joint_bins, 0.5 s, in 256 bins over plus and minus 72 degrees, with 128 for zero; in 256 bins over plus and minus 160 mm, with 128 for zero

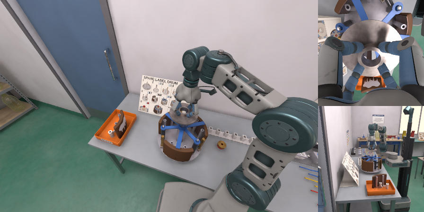R joints 35 -83 7 81 -3 91 -87, 431 174 313, 0 0 -100, -74 67 0, 48, tips 0 -34 156, 34 0 156, 0 33 156, -33 0 156. Torso joints 585. Base. Camera 18 185 740, 68 20 -71, 28 -96 0

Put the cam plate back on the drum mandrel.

135 121 127 144 133 112 123 53 128 128 128 128 128 128 128 128 128 128 128 128 128 128 128 128
